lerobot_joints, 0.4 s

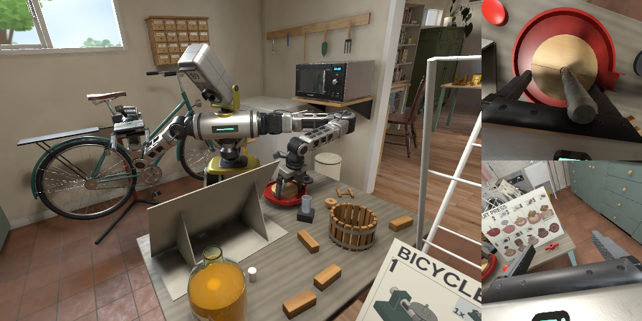R joints -13 52 74 144 -80 88 9, 305 -337 294, 85 34 -41, 35 -93 -3, 110. L joints 99 82 -107 137 -83 83 -89, 260 264 53, -15 -13 -98, -61 79 -1, 110. Torso joints 274. Base. Camera 1153 150 570, -92 -8 -39, -6 100 -6
{"right_j1.pos": -13.0, "right_j2.pos": 51.6, "right_j3.pos": 74.4, "right_j4.pos": 143.7, "right_j5.pos": -80.2, "right_j6.pos": 87.7, "right_j7.pos": 9.1, "right_grip.pos": 100, "left_j1.pos": 98.9, "left_j2.pos": 81.8, "left_j3.pos": -106.8, "left_j4.pos": 136.8, "left_j5.pos": -83.5, "left_j6.pos": 82.8, "left_j7.pos": -88.8, "left_grip.pos": 100, "t1.pos": 274.0, "forward.pos": 0.0, "left.pos": 0.0, "turn_left.pos": 0.0}

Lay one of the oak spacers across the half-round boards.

{"right_j1.pos": -13.0, "right_j2.pos": 51.5, "right_j3.pos": 74.4, "right_j4.pos": 143.7, "right_j5.pos": -80.2, "right_j6.pos": 87.7, "right_j7.pos": 9.0, "right_grip.pos": 100, "left_j1.pos": 101.0, "left_j2.pos": 81.8, "left_j3.pos": -104.3, "left_j4.pos": 133.9, "left_j5.pos": -79.8, "left_j6.pos": 86.2, "left_j7.pos": -91.3, "left_grip.pos": 100, "t1.pos": 274.0, "forward.pos": 0.0, "left.pos": 0.0, "turn_left.pos": 0.0}
